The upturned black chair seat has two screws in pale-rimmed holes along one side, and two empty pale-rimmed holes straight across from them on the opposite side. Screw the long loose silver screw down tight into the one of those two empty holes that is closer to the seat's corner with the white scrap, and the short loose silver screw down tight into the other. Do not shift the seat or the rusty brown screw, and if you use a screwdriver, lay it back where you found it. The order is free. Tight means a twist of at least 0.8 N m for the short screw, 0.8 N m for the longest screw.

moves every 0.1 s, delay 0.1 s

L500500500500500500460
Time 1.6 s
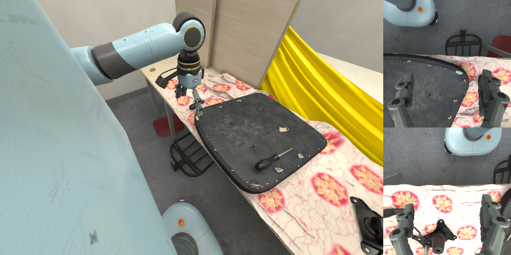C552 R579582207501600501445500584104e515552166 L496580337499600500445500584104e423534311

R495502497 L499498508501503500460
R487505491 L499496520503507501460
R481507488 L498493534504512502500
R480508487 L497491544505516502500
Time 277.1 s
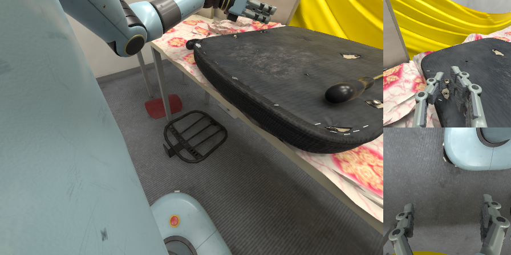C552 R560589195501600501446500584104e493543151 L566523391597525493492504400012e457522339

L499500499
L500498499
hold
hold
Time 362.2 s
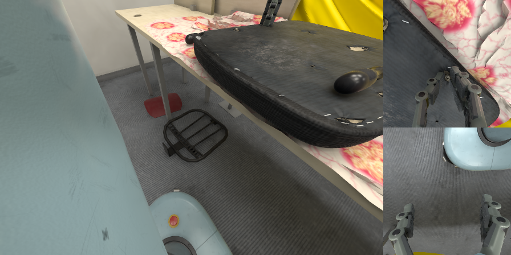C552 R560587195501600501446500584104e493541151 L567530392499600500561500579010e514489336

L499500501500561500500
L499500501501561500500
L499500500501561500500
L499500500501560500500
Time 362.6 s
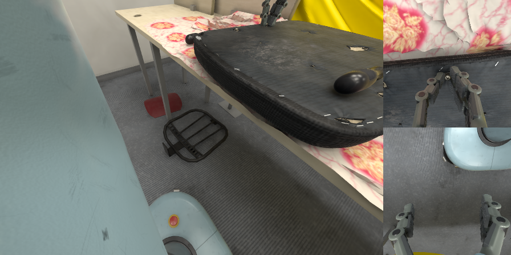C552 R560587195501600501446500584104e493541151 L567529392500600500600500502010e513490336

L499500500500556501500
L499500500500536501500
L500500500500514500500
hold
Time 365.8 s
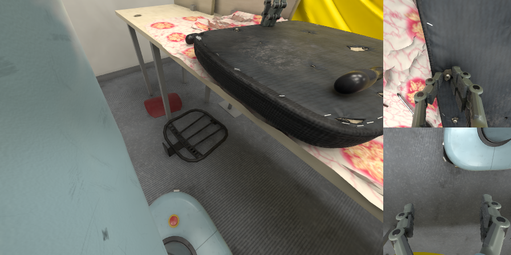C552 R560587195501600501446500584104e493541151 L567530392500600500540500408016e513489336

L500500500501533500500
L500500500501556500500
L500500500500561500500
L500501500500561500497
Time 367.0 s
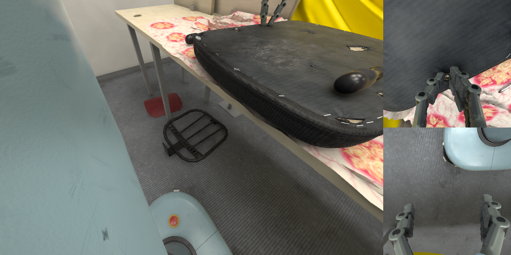C552 R560587195501600501445500584104e493541151 L567529392500600500410500544010e514489336

L498500500500560501500
L498501500500561501500
L498501501501561500500
L499501501501560500500
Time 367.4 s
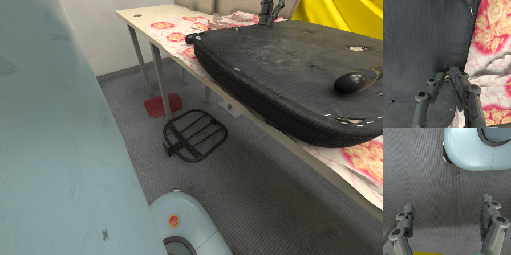C552 R560588195501600501445500584104e493541151 L567529392500600500478500597010e514489336

L499500501501560501500
L499500501501561501500
L499500501500561501500
L499501501500560500500
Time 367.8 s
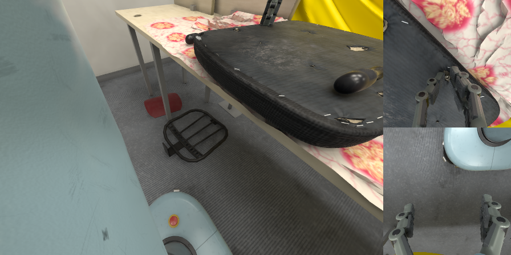C552 R560587195501600501446500584104e493541151 L567529392500600500562500579009e514489336

L499502500501560500500
L499503501501561500500
L499503501500561501500
L499503500500560501500
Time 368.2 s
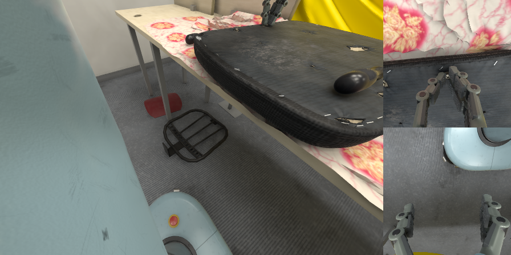C552 R560588195501600501446500584104e493541151 L567529392500600500600500502006e514490336

L500503500501549500500
L500503500500526500500
hold
hold
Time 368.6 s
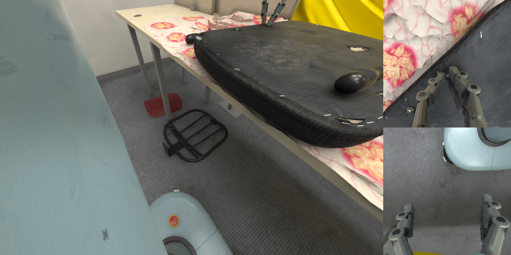C552 R560588195501600501446500584104e493541151 L567529392500600500591500458006e514490336

L500500500500500500500
hold
hold
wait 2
L500499500500500500516
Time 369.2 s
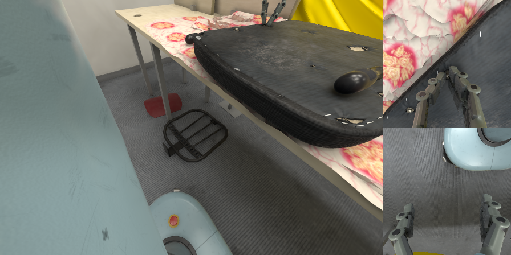C552 R560587195501600501446500584104e493541151 L567529392500600500590500457006e513490336

L500498500
L497492497
L494486493
L491488489
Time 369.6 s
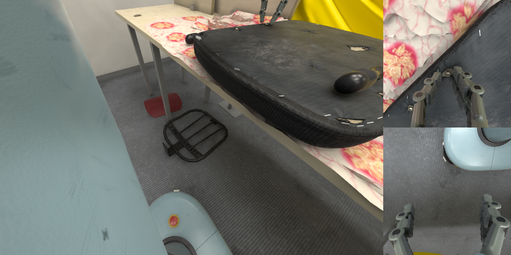C552 R560587195501600501445500584104e493541151 L566526391500600501590500457022e513491336

L493495492
hold
hold
hold
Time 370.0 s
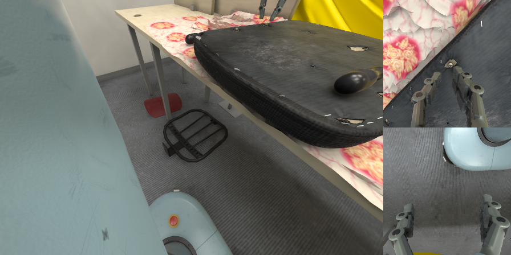C552 R560587195501600501445500584104e493541151 L564524389500600501590500457022e511494335

L500499499
R500496500e500497500 L500495499e500495500
R500489500e500491500 L500488499e499487499
R501482500e500484500 L500480500e499477498
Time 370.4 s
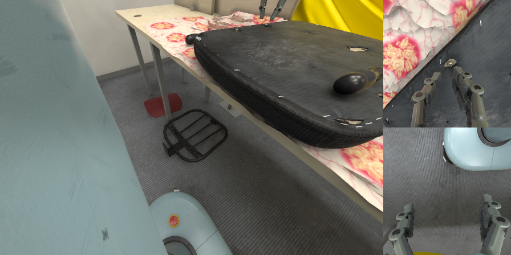C552 R560587195501600501445500584104e493542151 L564524389500600500590500457022e511494335

R500477500e501481500 L500474500e499472498
R500473500e501481500 L500472500e499471499
R500476500e500481500 L500476500e499474498
R500479500500500500500e500481500 L499480500e498475498
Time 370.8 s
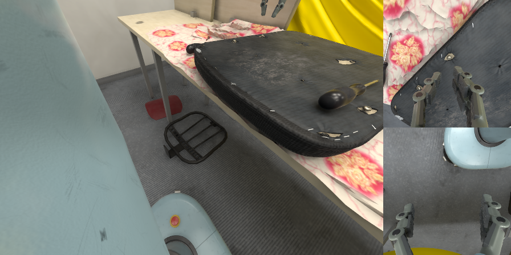C552 R561586196501600501445500584104e494544152 L565522389501600500590500457022e512492335

R500480500e499480500 L500480500e498476498
R500478500e500480500 L500478500e499475498
R500479500e500480500 L500478500e499475498
R500481499e499480500 L500481500e499476498
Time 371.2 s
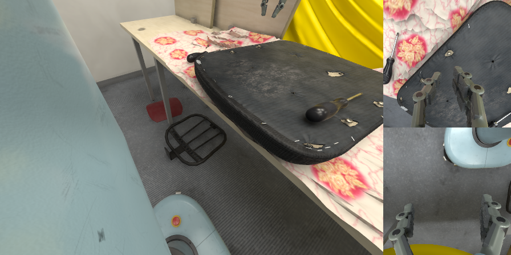C552 R561586196501600501445500584104e495544152 L565522389500600500590500457022e512488334

R499481499e499480500 L500481500e499476498
R499480500e500480500 L500481500e499476498
R500480500e500480500 L500480499e499476498
R500484500e499480500 L500484499e499477498
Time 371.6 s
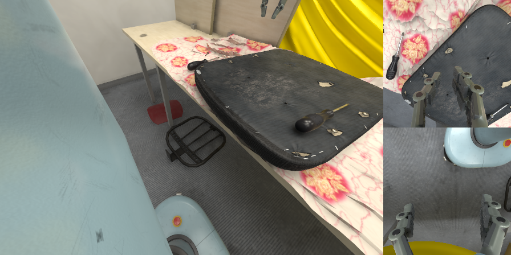C552 R561587196501600501445500584104e495545152 L565523390500600500590500457022e512487334

R499490499e499483499 L500490500e499483498
L500497500
hold
L500500500
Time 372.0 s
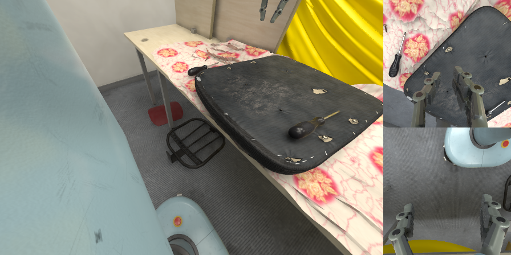C552 R561589196501600501446500584104e495545152 L566526390500600500590500457022e512486333

hold
R500499500
L499499501501499499525
L497501502503498499500
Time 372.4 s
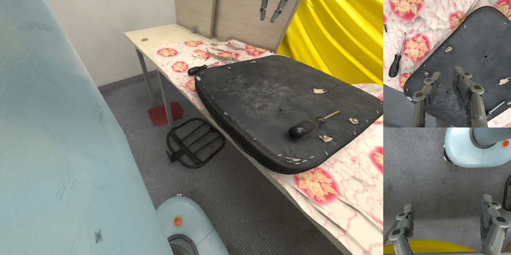C552 R561589196501600501445500584104e495545152 L566526390501600501591500458024e512487333

L492503503506498498500
L488505505509497496500
L484506507512496495500
L482508509515495495500
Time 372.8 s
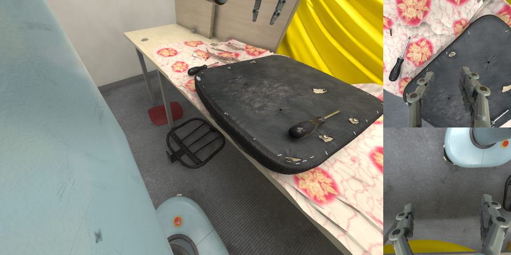C552 R561589196501600501445499584104e495545152 L562527392505599511592500461047e508496333

L479509510518494494500
L476510511521493494500
L472512512523493493500
L468514512526494492500
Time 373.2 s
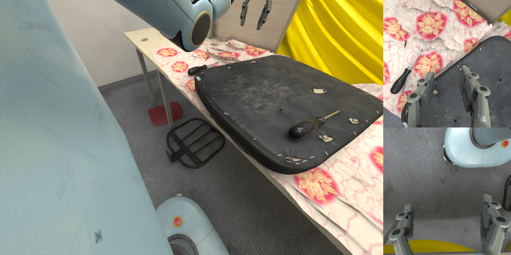C552 R561589196501600501446499584104e495545152 L551532397512589543596501471047e490520329

L464515512527496490500
L462516510526498489500
L461517508523500488500
L462518505519502487500
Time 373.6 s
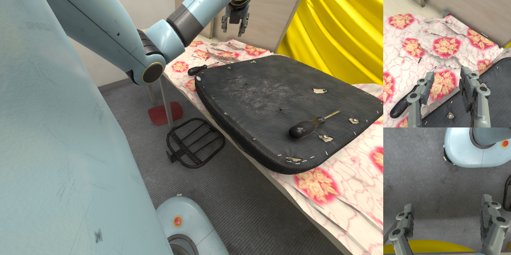C552 R561589196501600501446499584104e495545152 L538538401521568571597497474047e469532324

L462519501515504486500
L461522496509506486500
L461525491503507487500
L461527486500506489500
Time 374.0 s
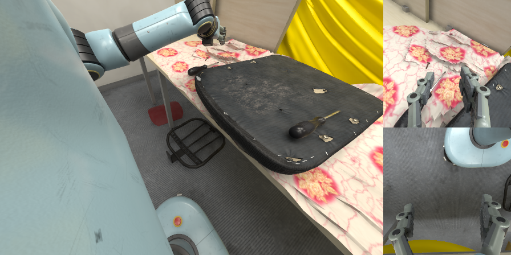C552 R561589196501600501446499584104e495545152 L520548400540547579592481465047e424526323

L463527483500505491500
L468523484504506493500
L473519486507508495500
L478516487507510497500
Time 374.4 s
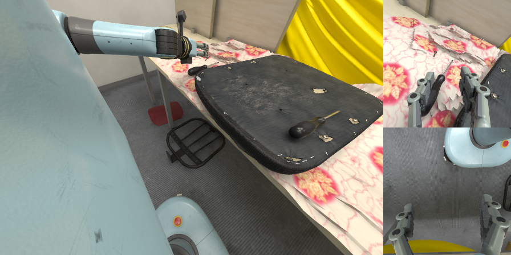C552 R561589196501600501445499584104e495545152 L507557394551538577586473457047e408514323

L481514488505512498500
L482514488503513499500
L484513489501513501500
L487511491500510502500
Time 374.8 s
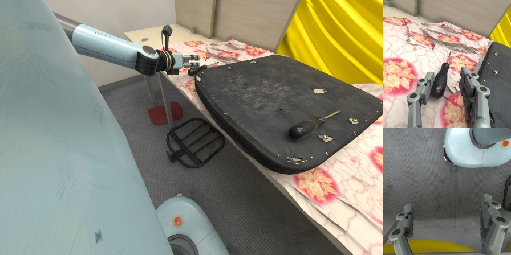C552 R561589196501600501445500584104e495545152 L498564388566532567575475438047e399501324

L491507494499507502500
L496503497
L499500499
L500499500500500500500
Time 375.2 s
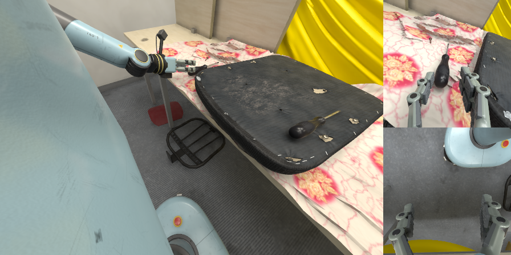C552 R561589196501600501445500584104e495545152 L496566386570534563571475434047e398497326

L500499500
hold
L502502502
L506506507
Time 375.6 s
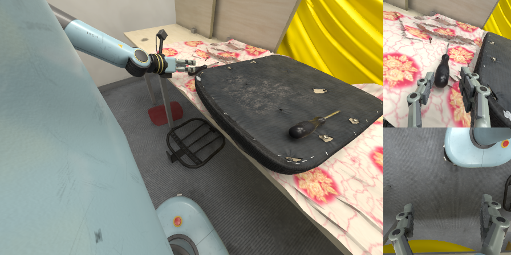C552 R561589196501600501445500584104e495545152 L496566387570534563571475434047e398498326

L509510512
L511512514500501500500
L510511512
L509508509
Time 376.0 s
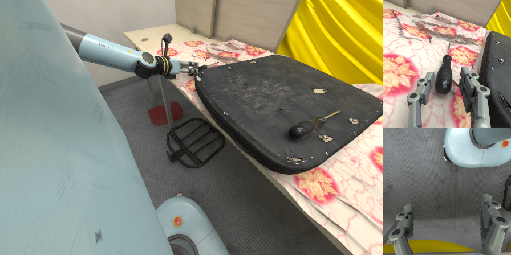C552 R561589196501600501445500584104e495545152 L501571392571534562570476433047e402511320

L508506508
L508505507
L507504506
hold
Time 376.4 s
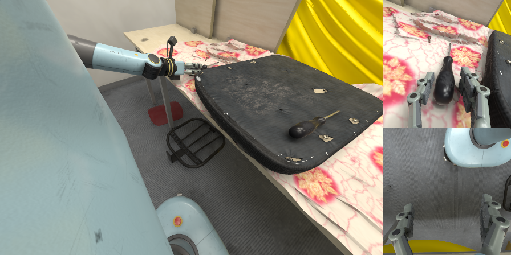C552 R561589196501600501445500584104e495545152 L504573395571534562570475433047e405516318

hold
L500499500
hold
hold
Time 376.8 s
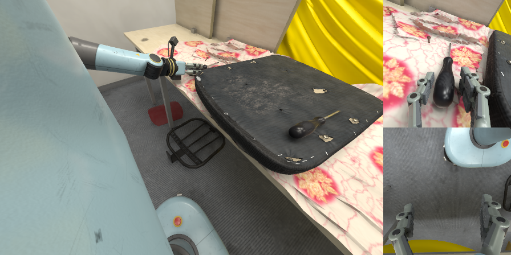C552 R561589196501600501445500584104e495545152 L504573395571534562570476433047e406517318

L500500499
L500501499
L500502500
L500502500
L500502500
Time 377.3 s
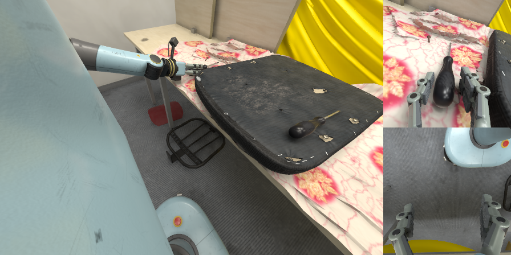C552 R561589196501600501445500584104e495545152 L504574395571534562570476433047e407518318

L500502499
L500502499
L500501500500501501500
hold
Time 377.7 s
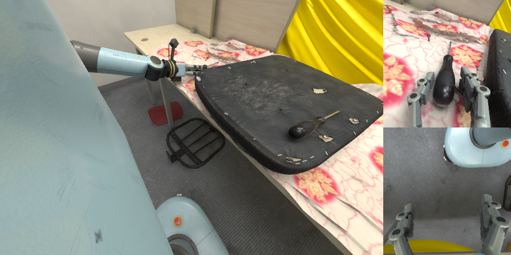C552 R561589196501600501445500584104e495545152 L504575395571534562570476433047e407519317

L499500500500500500500
hold
hold
hold
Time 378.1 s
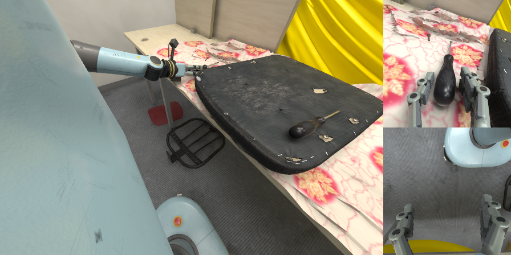C552 R561589196501600501445500584104e495545152 L504575395571534562570476433047e407519317

L500499500500500500460
L500499500500500500490
L500499500500500500460
L500500500500500500461
hold
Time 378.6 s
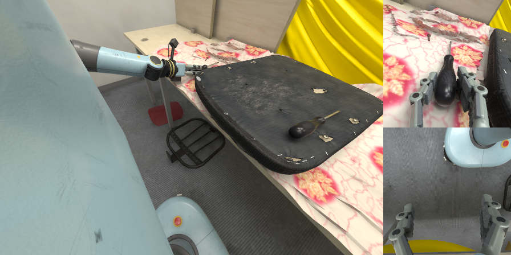C552 R561589196501600501445500584104e495545152 L504575395571534562570476433034e407519317

hold
hold
hold
hold
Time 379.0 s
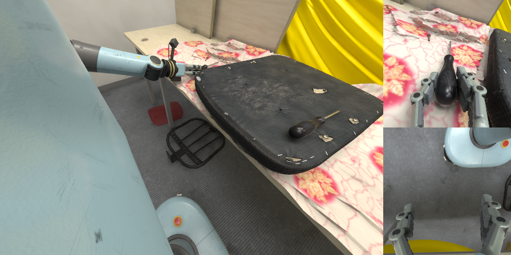C552 R561589196501600501445500584104e495545152 L504575395571534562570476433033e407519317

hold
L500488500
L501475501
L503464502497498496500
L506461503494494490500
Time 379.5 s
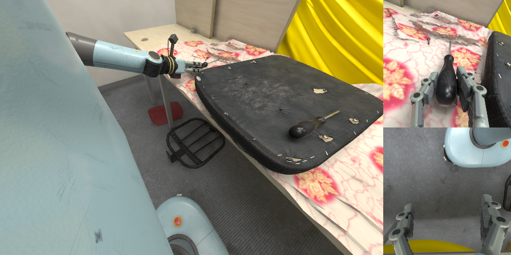C552 R561589196501600501445500584104e495545152 L504568396570535562571475434033e404509323

L510467505488487481500
L514476506482481472500
L518481506478478467500
L521483506478477467500
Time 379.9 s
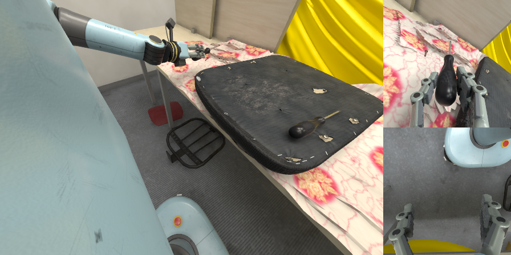C552 R561589196501600501445500584104e495545152 L509555398566527570569441458033e406511324

L525485506478477467500
L528487506478478467500
L529488506478478467500
L530488506478478468500
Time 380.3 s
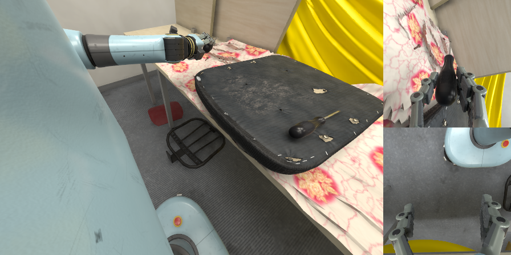C552 R561589196501600501445500584104e495545152 L520550400552524582537407504033e422530316

L529489505478478468500
L528489504478478467500
L526489503478478467500
L525488502479477468500
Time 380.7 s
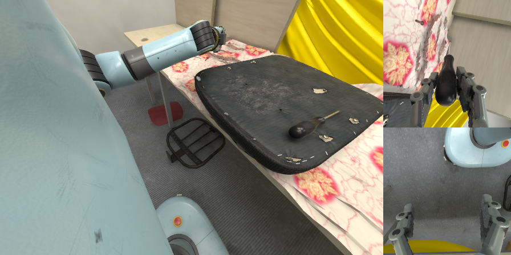C552 R561589196501600501445500584104e495545152 L532545402537531588483410539033e445540313

L522487500481475470500
L519484498483474473500
L517480497485471477500
L517477497487469480500
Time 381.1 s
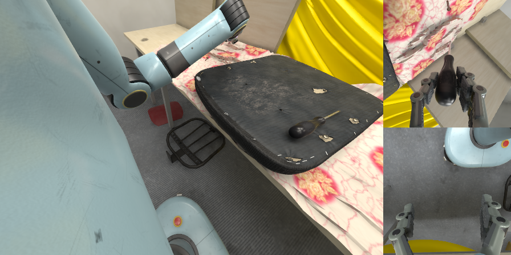C552 R561589196501600501445500584104e495545152 L540541402522542588438436546033e463541312

L517476495488468482500
L515475494488467482500
L514474493487467482500
L514474492487468482500
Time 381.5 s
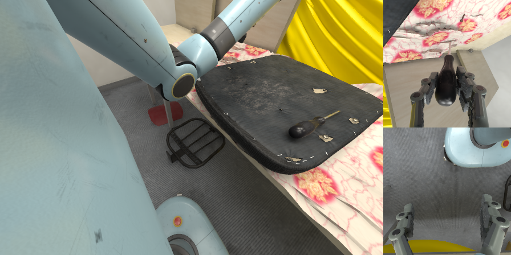C552 R561589196501600501445500584104e495545152 L547530400492559581406469513033e496529313

L514475492488468482500
L514476492488468482500
L515478491487468481500
L516481491487468481500
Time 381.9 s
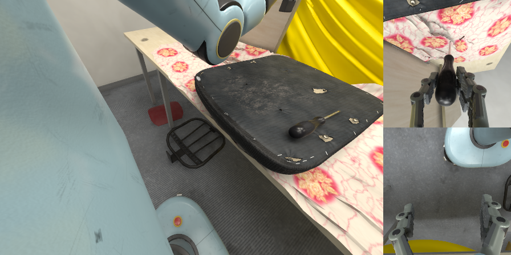C552 R561589196501600501445500584104e495545152 L554520396476576560405493470033e512509320

L517484492488468481500
L518488493488468481500
L520494494489471483500
L521500495491476486500
